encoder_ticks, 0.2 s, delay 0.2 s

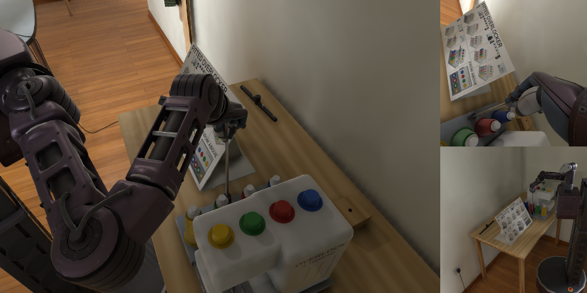R joints 100 110 -86 133 -95 67 -167, 330 -367 299, 2 -5 -100, 98 18 1, 0, tips 11 32 104, 19 38 104, 5 44 104, -8 35 50, -18 34 45. Torso joints 639. Base. Camera -36 -695 769, 51 48 -72, 67 -74 -2
3190,3304,1070,3566,973,2806,148,0,11,32,104,19,38,104,5,44,104,-8,35,50,-18,34,45,639,0,0,2048

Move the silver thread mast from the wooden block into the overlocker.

3157,3318,1004,3575,913,2728,154,0,13,38,102,19,37,103,5,41,104,-8,35,50,-18,34,45,639,0,0,2048
